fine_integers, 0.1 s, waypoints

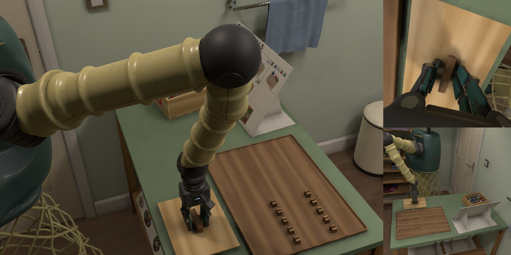R 413 -425 34, 0 -1 -100, -91 41 0, 40. Base. Camera -190 -1130 1125, 51 59 -62, 74 -67 -4
41258,-42520,3414,16985,-26416,98,4043,0,0,0

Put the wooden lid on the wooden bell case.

41240,-42510,3428,16986,-26418,92,41,35,8,2
